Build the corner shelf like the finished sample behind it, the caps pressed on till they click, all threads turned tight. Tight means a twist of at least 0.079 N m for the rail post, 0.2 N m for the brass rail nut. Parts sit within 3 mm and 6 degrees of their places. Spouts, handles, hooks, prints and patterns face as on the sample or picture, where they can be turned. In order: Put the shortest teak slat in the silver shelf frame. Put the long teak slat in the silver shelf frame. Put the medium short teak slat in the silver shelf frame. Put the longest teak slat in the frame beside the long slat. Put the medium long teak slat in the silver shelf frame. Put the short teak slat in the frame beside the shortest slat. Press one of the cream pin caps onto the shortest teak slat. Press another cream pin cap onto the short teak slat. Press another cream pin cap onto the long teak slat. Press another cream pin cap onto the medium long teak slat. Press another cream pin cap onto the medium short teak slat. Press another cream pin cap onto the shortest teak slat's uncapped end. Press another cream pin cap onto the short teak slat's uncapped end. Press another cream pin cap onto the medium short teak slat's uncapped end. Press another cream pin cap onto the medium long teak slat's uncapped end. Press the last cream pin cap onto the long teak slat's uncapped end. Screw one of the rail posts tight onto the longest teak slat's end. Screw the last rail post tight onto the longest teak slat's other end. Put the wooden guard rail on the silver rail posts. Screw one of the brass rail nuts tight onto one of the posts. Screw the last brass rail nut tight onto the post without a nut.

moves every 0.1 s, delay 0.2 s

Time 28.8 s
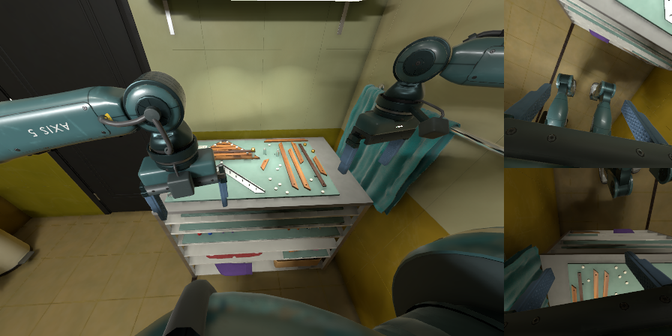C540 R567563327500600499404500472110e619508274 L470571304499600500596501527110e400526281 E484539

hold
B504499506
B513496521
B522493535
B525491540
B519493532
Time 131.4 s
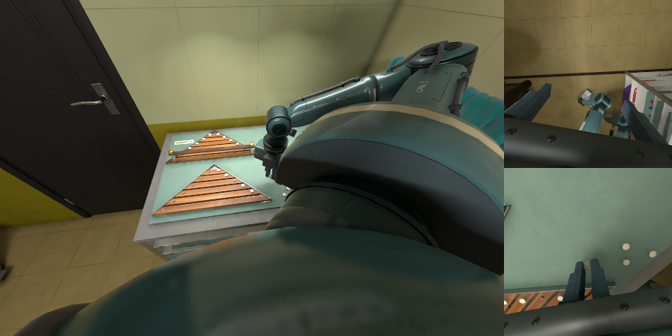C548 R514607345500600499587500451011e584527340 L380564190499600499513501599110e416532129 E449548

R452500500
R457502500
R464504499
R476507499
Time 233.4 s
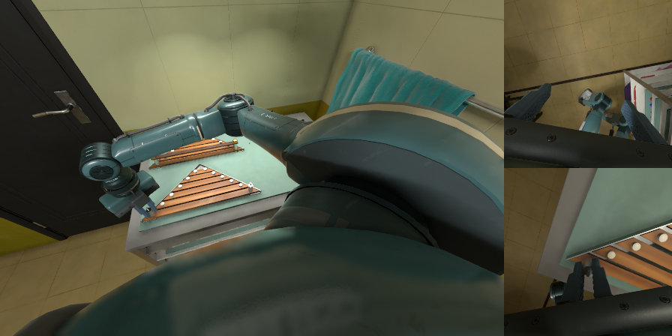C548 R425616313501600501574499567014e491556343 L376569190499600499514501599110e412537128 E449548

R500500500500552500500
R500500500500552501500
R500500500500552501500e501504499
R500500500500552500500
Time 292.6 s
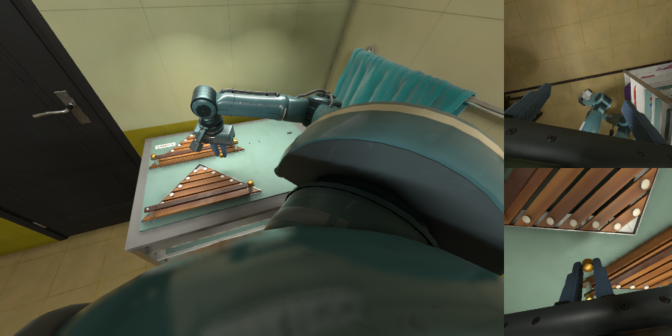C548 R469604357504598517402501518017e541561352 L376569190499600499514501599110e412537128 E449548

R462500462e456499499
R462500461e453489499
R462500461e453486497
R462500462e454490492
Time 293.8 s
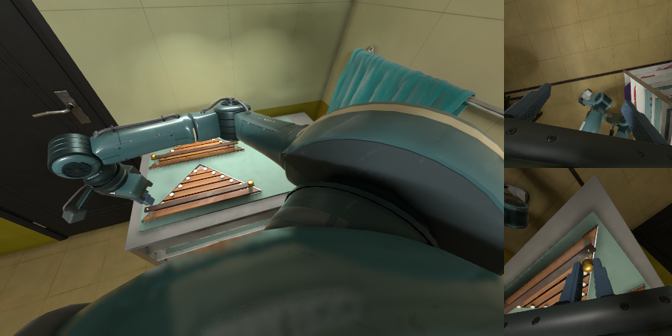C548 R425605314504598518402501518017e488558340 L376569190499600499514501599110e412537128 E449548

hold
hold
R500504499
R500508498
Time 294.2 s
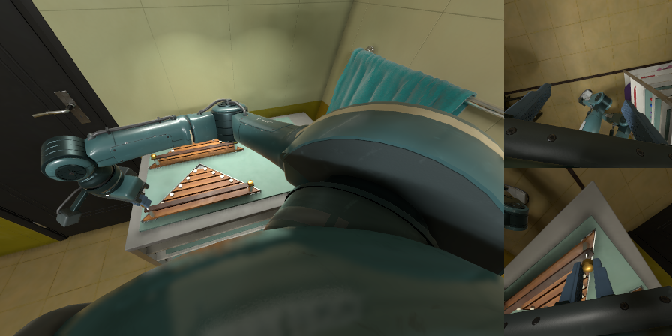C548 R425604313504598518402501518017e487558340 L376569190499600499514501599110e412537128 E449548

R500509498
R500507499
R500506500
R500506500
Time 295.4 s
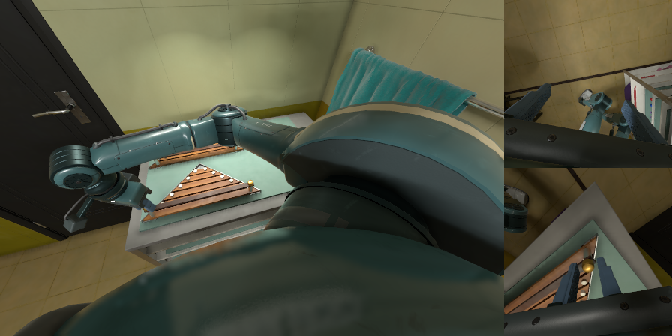C548 R425609313505598517402501518029e487560339 L376569190499600499514501599110e412537128 E449548

R500499500495500501500
R500500500491500502500
R500501500489500502500
R500502500491500501500
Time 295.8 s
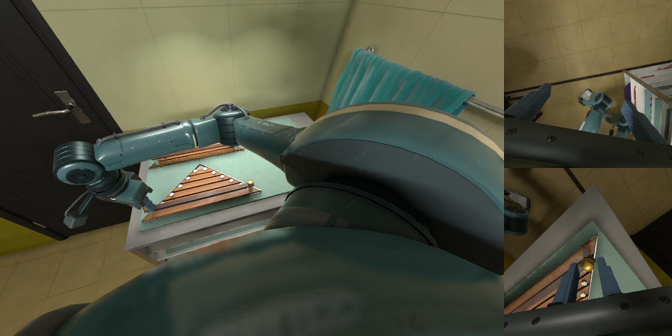C548 R425609313503599510402501518029e490561340 L376569190499600499514501599110e412537128 E449548

R500502500494500501500
R500501500
hold
hold
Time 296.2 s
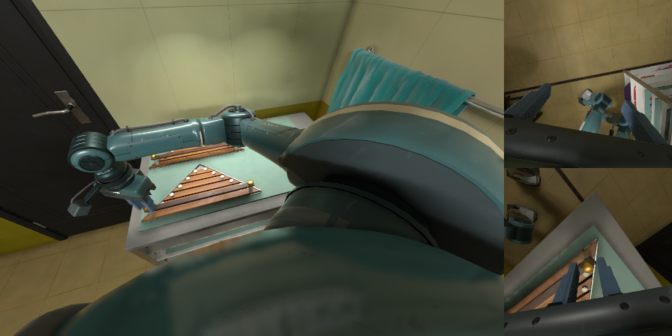C548 R425610313501600500402501518029e492563341 L376569190499600499514501599110e412537128 E449548

R500500500500478500500
R500500500500456500500
R500500500500449500500e499490503
R500500499500448500500
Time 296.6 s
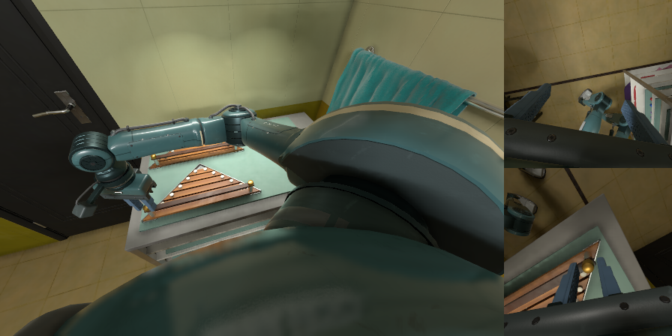C548 R425610313501600500401501485029e492562342 L376569190499600499514501599110e412537128 E449548

R500500500500448500500
R500500500500448500500
R500500500500448500500
R500500500500448500500
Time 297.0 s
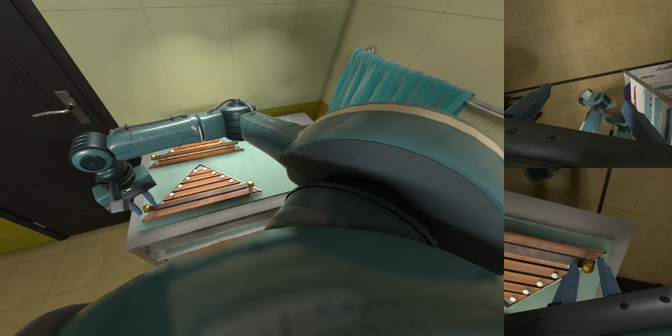C548 R425610312501600500441500419029e492558343 L376569190499600499514501599110e412537128 E449548

R500500500500448500500e499491502
R500500500500448500500
R500500501501448500500
R500500500500448500500
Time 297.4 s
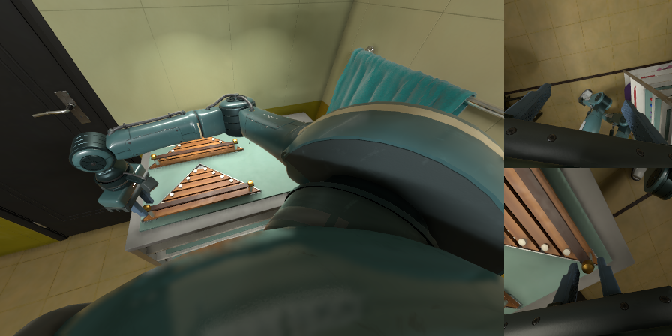C548 R425610312501600500517500401029e492555343 L376569190499600499514501599110e412537128 E449548

R500500500500448500500
R500500500500448500500
R500500500500448500500
R500500500500448500500
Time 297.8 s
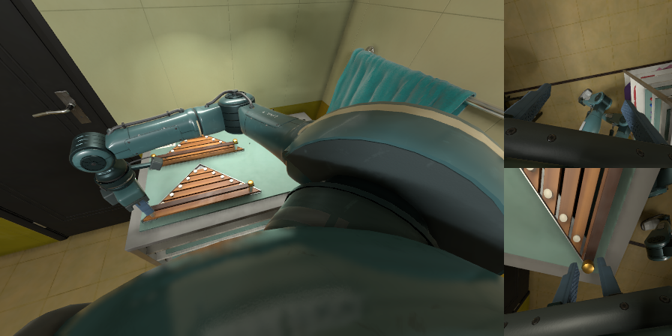C548 R425610312501600500582499443029e492554344 L376569190499600499514501599110e412537128 E449548

R500500500500448500500e499492501
R500500500500449500500
R499500500500448500500
R500500500500448500500
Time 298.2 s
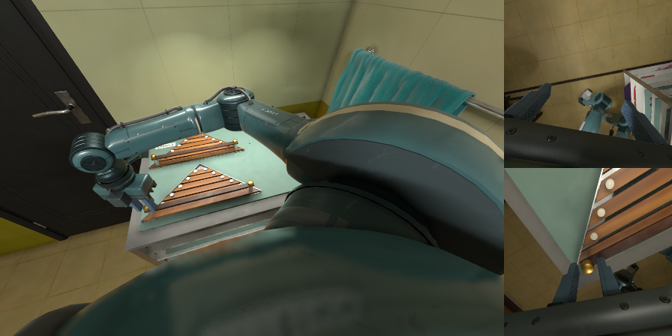C548 R425610312501600500598499519029e491551344 L376569190499600499514501599110e412537128 E449548

R500500500500448500500
R500500500500448500500
R500500500500448500500
R500500500500448500500
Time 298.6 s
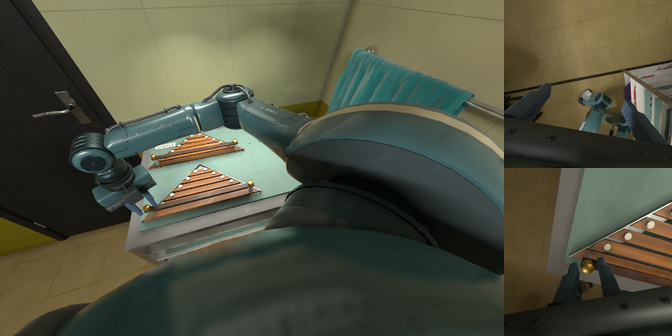C548 R425610313501600500555499584029e491550344 L376570190499600499514501599110e412537128 E449548

R500500500500448500500e500495501
R500500500500452500500
R500500500500471500500
R500500500500490500500
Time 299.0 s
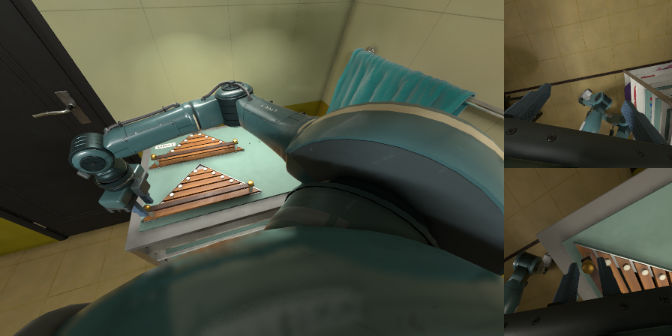C548 R425610313501600500481500598029e491549344 L376569190499600499514501599110e412538128 E449548

hold
R500500500500500500471
hold
hold
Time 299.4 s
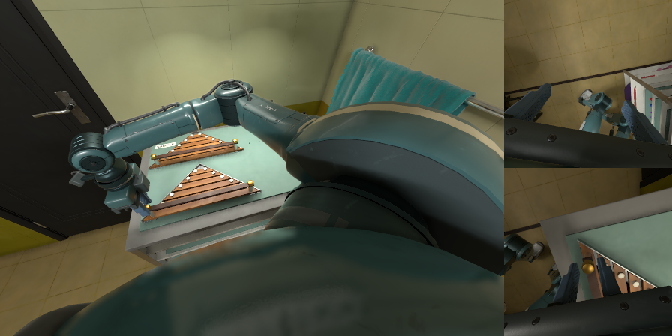C548 R425610313501600500472500596026e491549344 L376569190499600499514501599110e412537128 E449548

hold
hold
hold
R500500500500522500500
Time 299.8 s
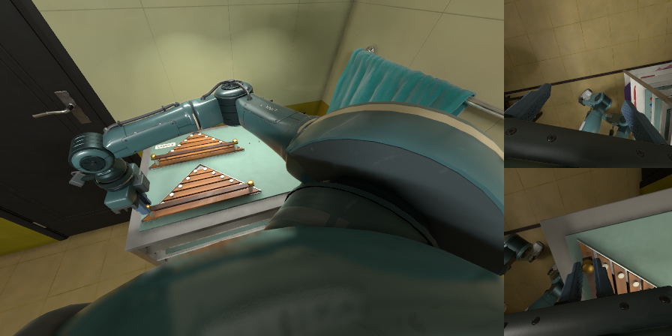C548 R425610312501600500472500596018e491549344 L376569190499600499514501599110e412537128 E449548

R500500500500544500500e500500500
R500500500500550500500
R500500500500551500500
R500500500500551500500
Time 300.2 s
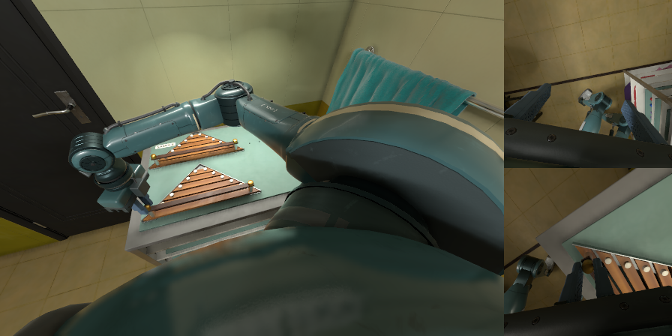C548 R425610312501600500523499597018e491549344 L376569190499600499514501599110e412537128 E449548

R500500500500551500500e501502500
R500500500500551500500
R500500500500552500500
R500500500500552500500
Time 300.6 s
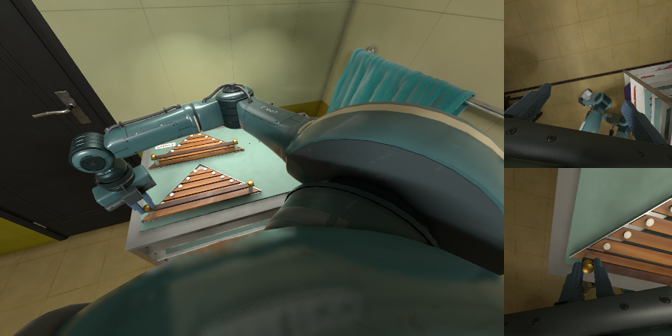C548 R425610313501600500585499553018e491551344 L376569190499600499514501599110e412537128 E449548

R500499500500551500500e500502500
R500499500500551500500
R500499500501551500500
R500499500501551500500
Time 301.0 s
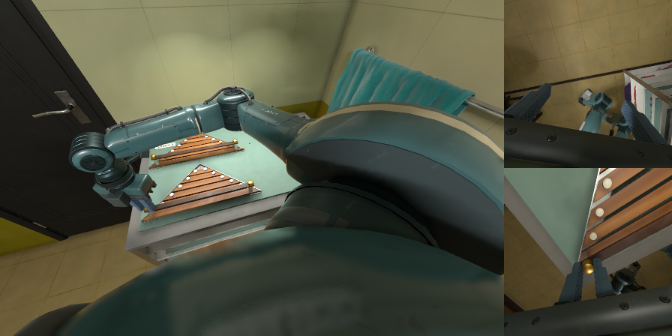C548 R425610313501600500597499477018e491553344 L376569190499600499514501599110e412538128 E449548

R500499500500551500500e499501499
R500499500500551500500
R500499500500551500500
R500499500500551500500
